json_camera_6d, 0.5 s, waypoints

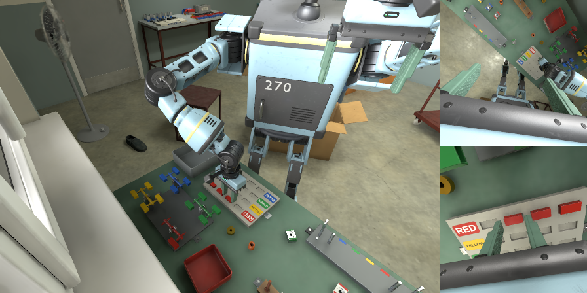R 35 184 883, -1 77 64, -66 -48 57, 38. L 245 -118 412, -1 77 64, -96 -19 22, 110. Base. Camera 1509, 1 -77 -64
{"right": {"position": [0.035, 0.184, 0.883], "rotation": [-0.750, 0.419, -0.512, -0.661, -0.484, 0.574], "gripper": 0.038}, "left": {"position": [0.245, -0.118, 0.412], "rotation": [-0.292, 0.614, -0.733, -0.956, -0.193, 0.219], "gripper": 0.110}, "base": [0.000, 0.000, 0.000]}

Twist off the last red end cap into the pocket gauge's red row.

{"right": {"position": [-0.018, 0.170, 0.788], "rotation": [-0.742, 0.425, -0.517, -0.670, -0.480, 0.567], "gripper": 0.050}, "left": {"position": [0.245, -0.118, 0.412], "rotation": [-0.292, 0.614, -0.733, -0.956, -0.193, 0.219], "gripper": 0.110}, "base": [0.000, 0.000, 0.000]}
